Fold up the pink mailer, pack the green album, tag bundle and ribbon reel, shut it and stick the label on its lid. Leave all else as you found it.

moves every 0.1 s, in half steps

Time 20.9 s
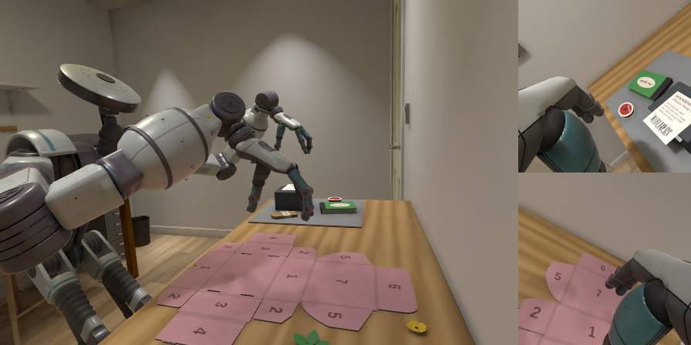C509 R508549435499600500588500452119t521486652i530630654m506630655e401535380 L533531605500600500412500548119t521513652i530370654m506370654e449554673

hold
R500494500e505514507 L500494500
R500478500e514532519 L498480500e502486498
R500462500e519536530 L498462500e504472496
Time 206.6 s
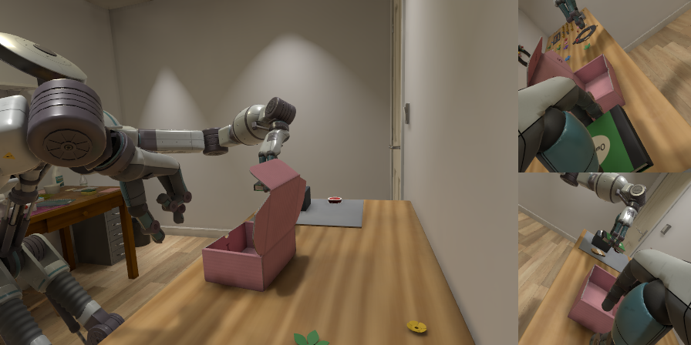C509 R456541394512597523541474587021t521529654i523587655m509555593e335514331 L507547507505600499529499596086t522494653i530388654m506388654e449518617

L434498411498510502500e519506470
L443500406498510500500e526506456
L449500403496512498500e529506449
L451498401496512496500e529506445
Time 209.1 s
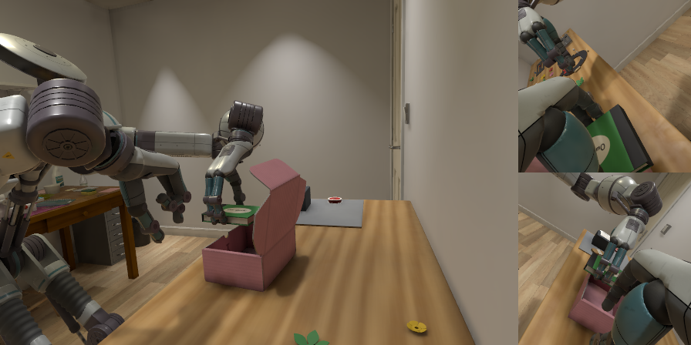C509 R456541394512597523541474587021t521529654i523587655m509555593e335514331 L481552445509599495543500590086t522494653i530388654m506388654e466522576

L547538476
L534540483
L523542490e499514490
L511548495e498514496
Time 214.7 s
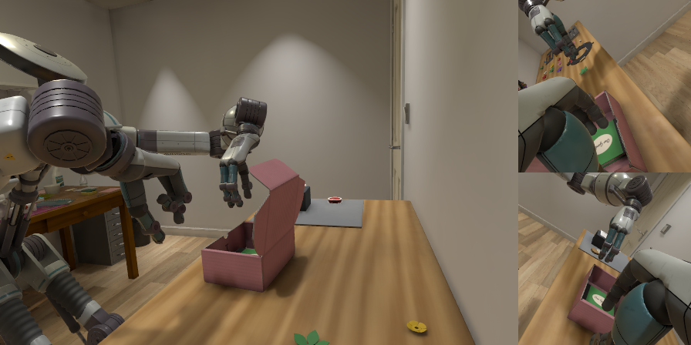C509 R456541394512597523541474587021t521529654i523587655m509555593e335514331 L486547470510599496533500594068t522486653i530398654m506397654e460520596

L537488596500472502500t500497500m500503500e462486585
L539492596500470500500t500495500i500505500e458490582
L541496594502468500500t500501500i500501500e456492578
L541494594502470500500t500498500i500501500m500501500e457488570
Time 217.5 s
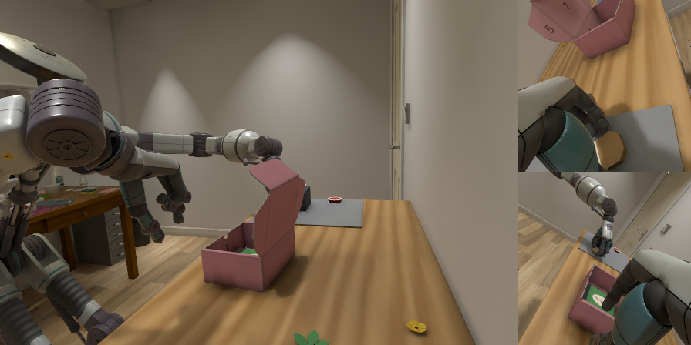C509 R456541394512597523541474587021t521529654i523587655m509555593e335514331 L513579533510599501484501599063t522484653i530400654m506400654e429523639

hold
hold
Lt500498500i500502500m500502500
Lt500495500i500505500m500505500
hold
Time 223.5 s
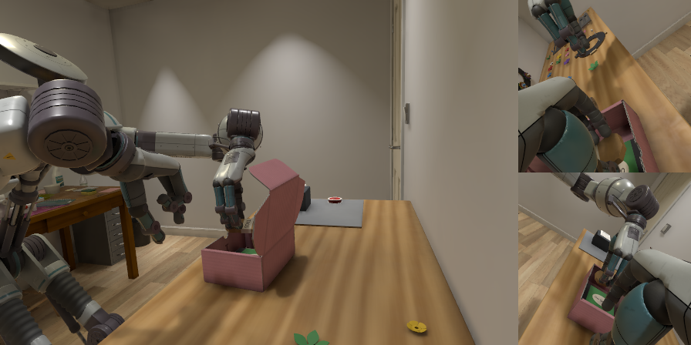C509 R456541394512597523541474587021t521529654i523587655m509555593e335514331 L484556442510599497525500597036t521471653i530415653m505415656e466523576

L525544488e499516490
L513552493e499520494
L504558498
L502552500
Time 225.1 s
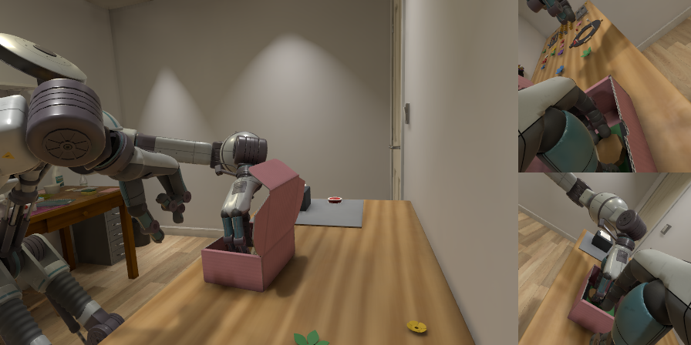C509 R456541394512597523541474587021t521529654i523587655m509555593e335514331 L487573441510599496525501597039t521475654i529416652m505415655e464532576

Lt500502500i500495501m500495500
Lt500506500i500488502m500491500
Lt501509499i501481502m500488499
Lt501507500i501478502m501490500
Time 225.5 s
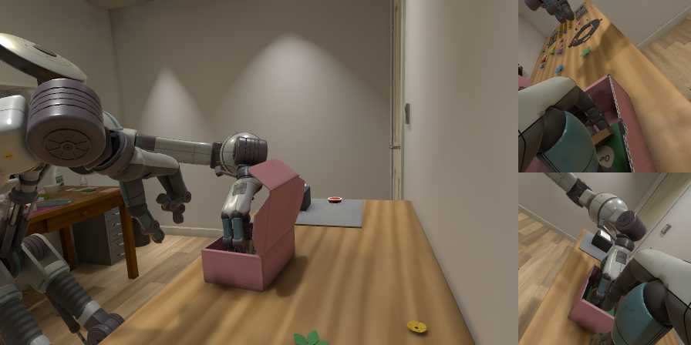C509 R456541394512597523541474587021t521529654i523587655m509555593e335514331 L487574441510599497525501597058t521482653i530402654m505404655e464532575

Li501485501
Lt500501500i500499500
Li500507500
L500498500i500508500
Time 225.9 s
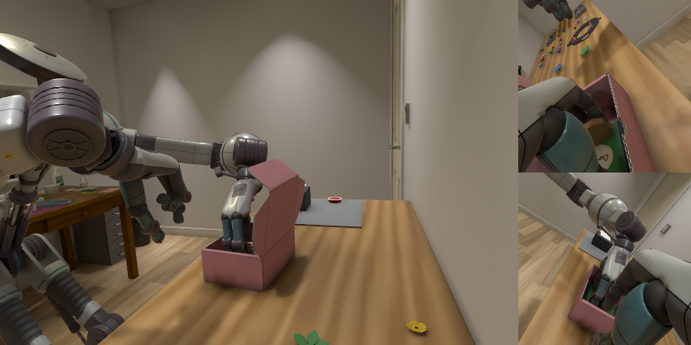C509 R456541394512597523541474587021t521529654i523587655m509555593e335514331 L487575441510599497525500597064t521483653i530398655m506401655e464532575

L500496500i500505500m500500499
L500494500
L500494500
L500494500
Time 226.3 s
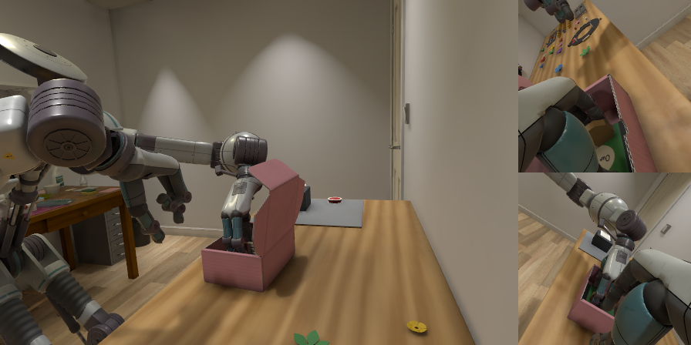C509 R456541394512597523541474587021t521529654i523587655m509555593e335514331 L487574441510599497525500597062t521483653i530401655m506401654e465531575

L500490500
L500480500
L500466500
L500452500e506470497
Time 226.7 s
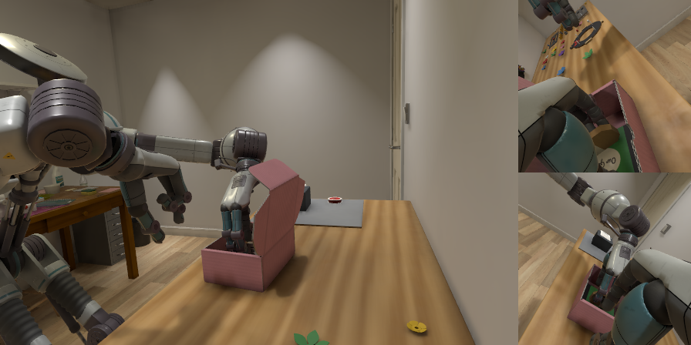C509 R456541394512597523541474587021t521529654i523587655m509555593e335514331 L487568441510599497525500597062t521483653i530401655m506401654e465530575

L500448500
L500466500
L500490500
L502500500
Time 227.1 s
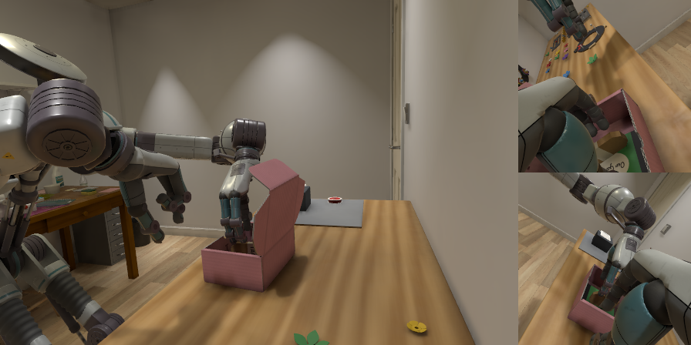C509 R456541394512597523541474587021t521529654i523587655m509555593e335514331 L486562441510599497525500597062t521483653i530401655m506401654e466525575

hold
hold
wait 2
L500500502
hold
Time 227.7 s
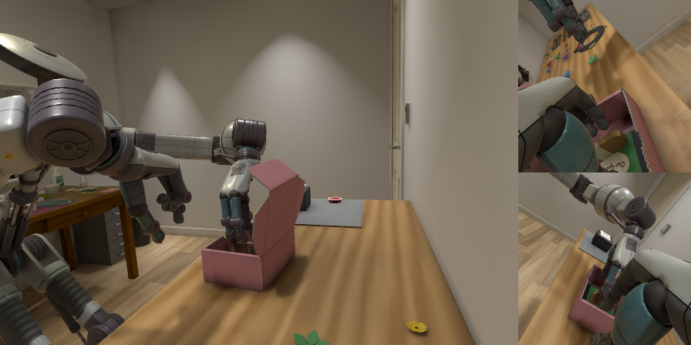C509 R456541394512597523541474587021t521529654i523587655m509555593e335514331 L487562441510599497525500597062t521483653i530401655m506401654e466525575

hold
hold
L483470527t500504500i500496500m500496500
L467440553
L468434579e483470577
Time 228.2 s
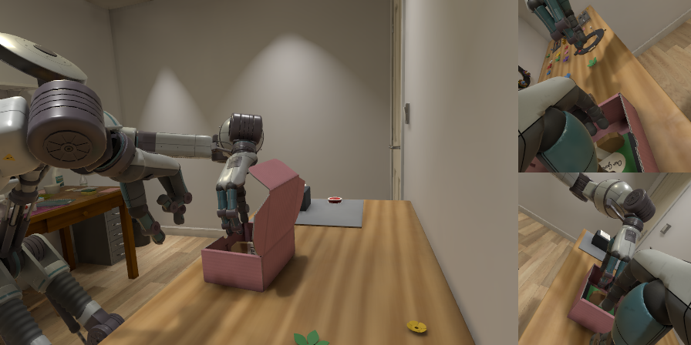C509 R457541394512597523541474587021t521529654i523587655m509555593e335514331 L483556446511599497525500597067t521486653i530398655m506398654e465523580

L481448595500500502500e478472582
L504464603e472482586
L522478603502498504500e468492581
L538484602503498506500e469494571
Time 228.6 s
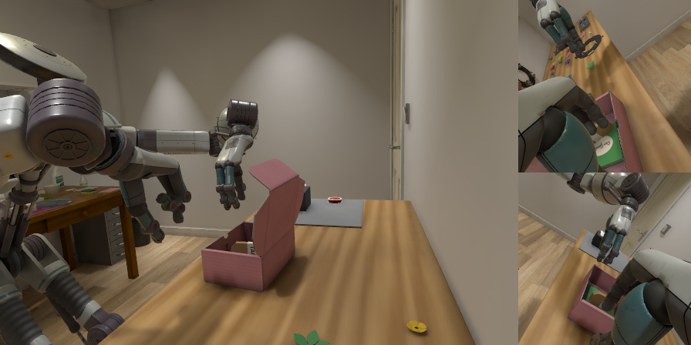C509 R456541394512597523541474587021t521529654i523587655m509555593e335514331 L483547467510599497525501597069t521487653i530397655m506397654e459519599

L546492601503498506500e470498563
L551496599501498506500e470496557
L551496599501496506500e468492557
L553496600504496504500
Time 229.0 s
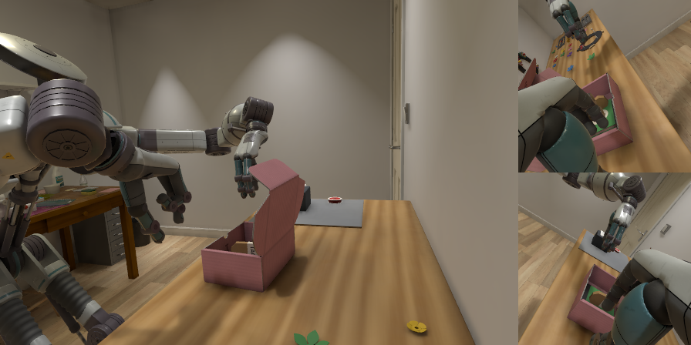C509 R456541394512597523541474587021t521529654i523587655m509555593e335514331 L493546489506600498523501597069t521487653i530397655m506397654e452518612

L553494598504496504500
L557496592502496502500
L564496589502494502500e481492528
L570496585502490500500e484488525
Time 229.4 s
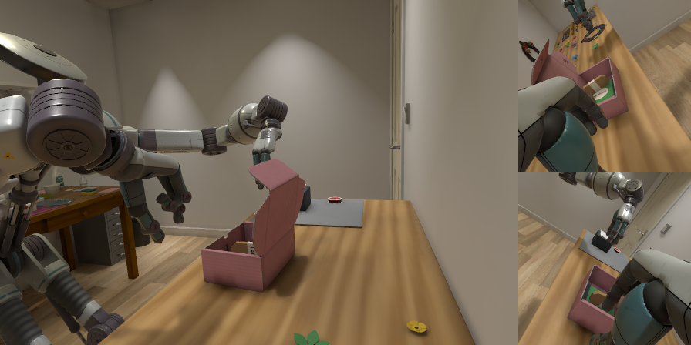C509 R456541394512597523541474587021t521529654i523587655m509555593e335514331 L505545509504600499520501598069t521487653i530397655m506397654e446518620

L572496581502490498500e488492517
L577496578502488496500e491492513
L579496576500486496500e495492508
L579496574500486496500e498494504
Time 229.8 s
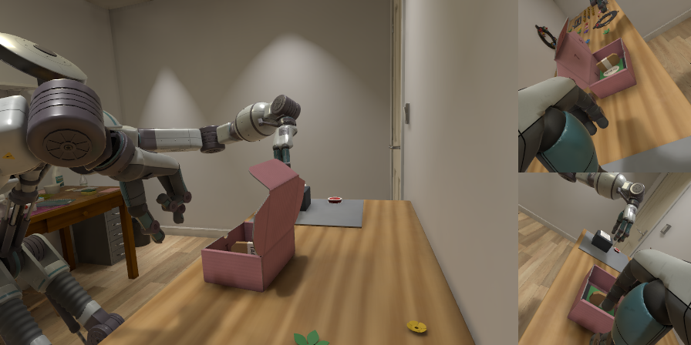C509 R456541394512597523541474587021t521529654i523587655m509555593e335514331 L521544526505600499511500599069t521487653i530397655m506397654e444516623

L579498574500488496500e502494498
L581498574502488496500
L581496574502486496500
L579496572501486494500
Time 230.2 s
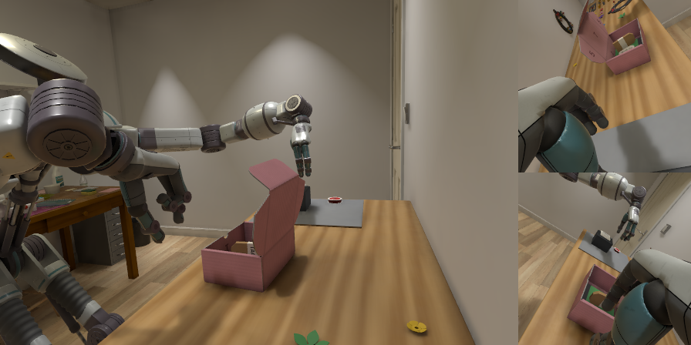C509 R456541394512597523541474587021t521529654i523587655m509555593e335514331 L536543541507600499503500600069t521487653i530397655m506397654e446515622

L579498572501488494500e512492483
L579502574502488496500e516488475
L579510572502488496500e523488468
L578528570e526496458
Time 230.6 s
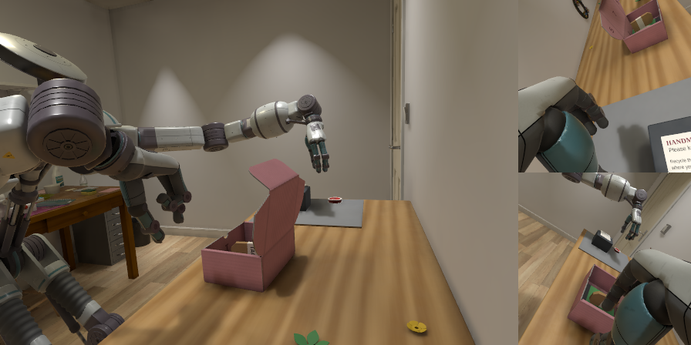C509 R456541394512597523541474587021t521529654i523587655m509555593e335514331 L553543557509600500494501600069t521487653i530397655m506397654e449513617

L574542565502496496500e531496451
L569550559
L563550554
L543538536
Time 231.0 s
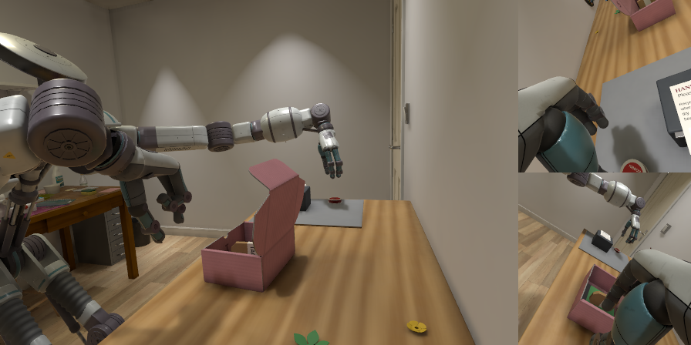C509 R456541394512597523541474587021t521529654i523587655m509555593e335514331 L570553573510599500491501600069t521487653i530397655m506397654e457512603

hold
L504502500
hold
hold
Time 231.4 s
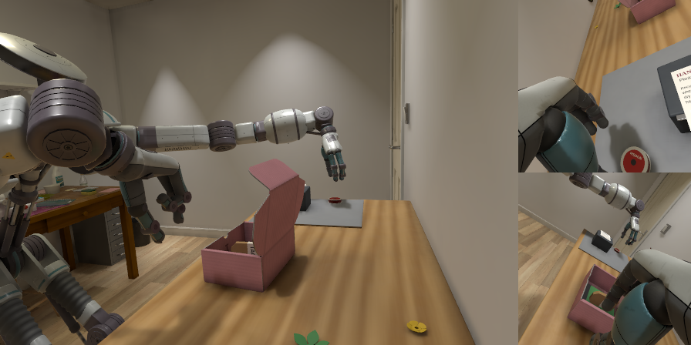C509 R456541394512597523541474587021t521529654i523587655m509555593e335514331 L572556575511599501491500600069t521487653i530397655m506397654e459512599

L500526498500500500500
L500562498
L500576500
L500568500
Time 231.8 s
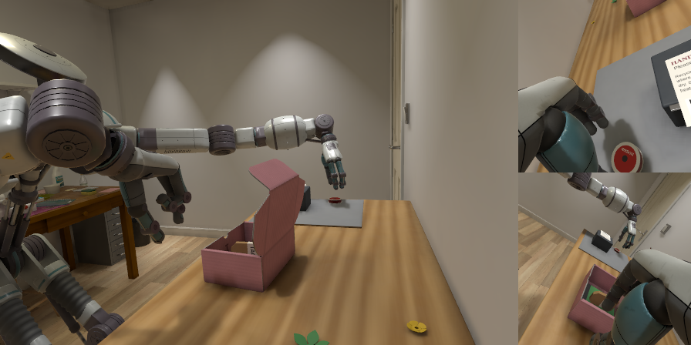C509 R456541394512597523541474587021t521529654i523587655m509555593e335514331 L572566574510599501491500600069t521487653i530397655m506397654e459517600

L500552500
L498542500
L498538500
L500540500
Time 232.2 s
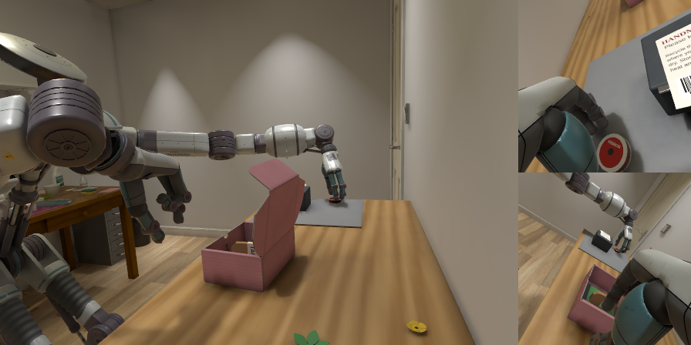C509 R456541394512597523541474587021t521529654i523587655m509555593e335514331 L572575574511599501491500600069t521487653i530397655m506397654e458522599

L502528500
L500510500
hold
hold
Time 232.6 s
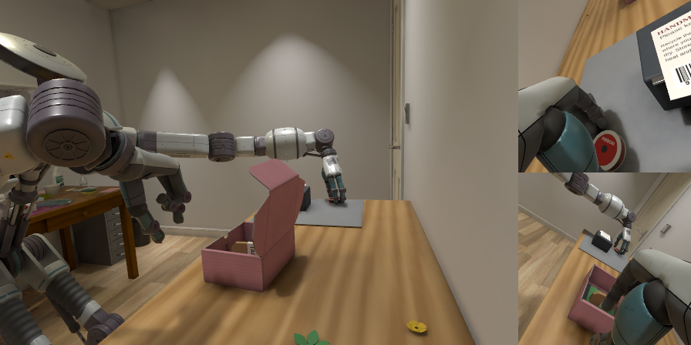C509 R456541394512597523541474587021t521529654i523587655m509555593e335514331 L572579574511599500491501600069t521487653i530398654m506397654e458524599

Lt500498500i500501500
Lt500495500i500504500m500504500
Lt500494500i500505500
Lt500495500i500505500m500505500
Lt500496500i500505500m500504500
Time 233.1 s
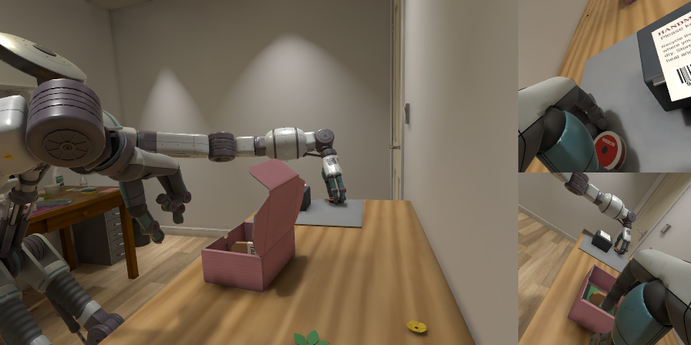C509 R456541394512597523541474587021t521529654i523587655m509555593e335514331 L572579574511599500491501600060t521481653i530399655m506401654e458524599

Lt500496500i500505500m500504500
Lm500504500
Lt500497500i500505500m500504500
Lt500497500i500505500m500504500
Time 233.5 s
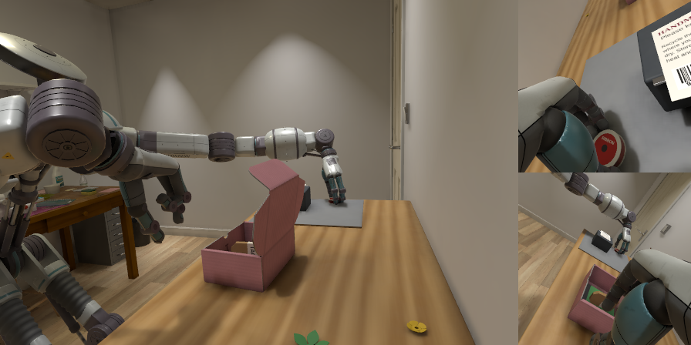C509 R456541394512597523541474587021t521529654i523587655m509555593e335514331 L572579574511599500491501600054t521478653i530401655m506406654e458524599

Lt500497500m500504500
Lt500502500i500505500m500499500
Li500505500
hold
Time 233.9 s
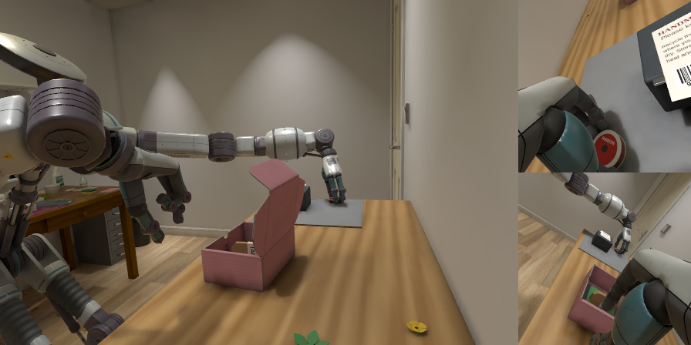C509 R456541394512597523541474587021t521529654i523587655m509555593e335514331 L572579574511599500491501600055t521480653i530402655m506405654e458524599

Li500505500
Li500505500
hold
Li500506499
hold
Li500505500
Li500505500
hold
Li500506500
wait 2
Li500507499
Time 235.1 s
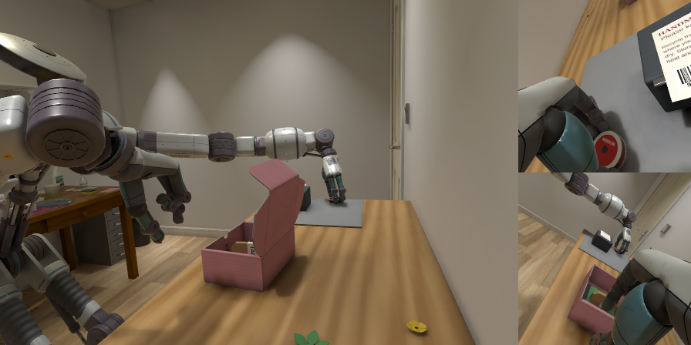C509 R456541394512597523541474587021t521529654i523587655m509555593e335514331 L572579574511599500491501600054t521480653i530406655m506405654e458524599

Lt500496500i500504499m500501500
Lt501491499i500507499m500502500
Lt501485498i500510498m500504499
Li500511498
Lt501487498i500513498m500504499
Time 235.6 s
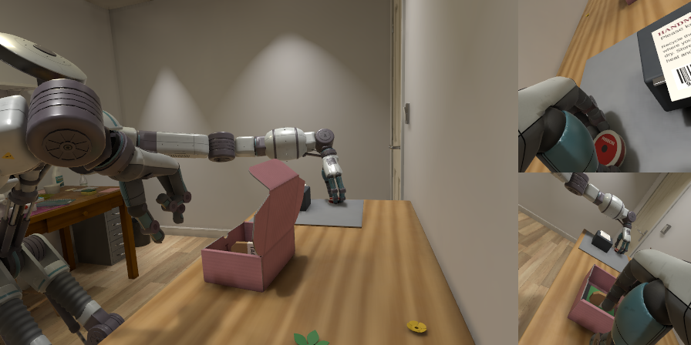C509 R456541394512597523541474587021t521529654i523587655m509555593e335514331 L572579574511599500491501600050t521477653i530406655m506407654e458524599

hold
hold
L500476504e499482508
L502444502e499466508
L500410502
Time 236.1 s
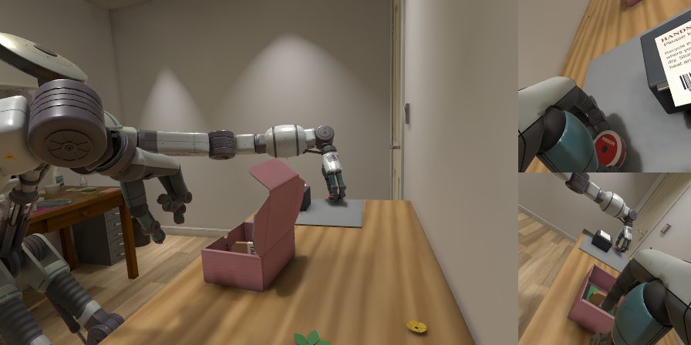C509 R457541394512597523541474587021t521529654i523587655m509555593e336514331 L572573575511599500491501600049t521477653i530407655m506408654e458520600

L496398496
L485400485500502500500
L471416469500504502500
L448448453500506502500e470494557
